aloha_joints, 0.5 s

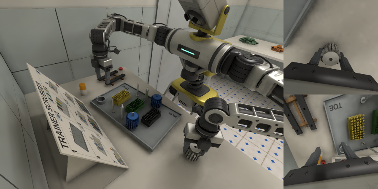R joints 101 57 -98 109 -84 89 -140, 419 -250 112, 0 0 -100, -19 98 0, 68. L joints 85 75 -96 134 -98 84 -77, 309 267 36, 0 0 -100, -68 73 0, 52. Torso joints 356. Base. Camera 664 355 511, -51 -60 -61, -79 61 7
[1.489, 1.302, -1.668, 2.334, -1.705, 1.458, -1.351, 0.47, 1.766, 1.004, -1.711, 1.909, -1.466, 1.561, -2.436, 0.61, 0.356, 0.000, 0.000, 0.000]

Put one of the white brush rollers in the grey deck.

[1.664, 1.171, -1.587, 2.371, -1.493, 1.591, -1.192, 0.38, 1.761, 1.003, -1.704, 1.908, -1.467, 1.565, -2.435, 0.61, 0.356, 0.000, 0.000, 0.000]
